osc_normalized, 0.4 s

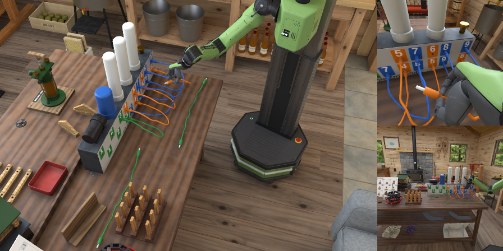R 541 -429 961, 44 7 -90, -30 -93 -21, 0, tips 17 37 106, 19 53 108, 7 45 63, -10 43 56. Base. Camera 1707 456 2345, -54 -36 -76, -56 83 0

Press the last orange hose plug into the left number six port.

[0.069, -0.253, -0.022, 0.130, -0.102, -0.612, 1.00, 0.001, 0.008, -0.009, -0.001, -0.009, -0.009, 0.000, 0.000, 0.000, 0.000, 0.000, 0.000, 0.000, 0.000, 0.000]
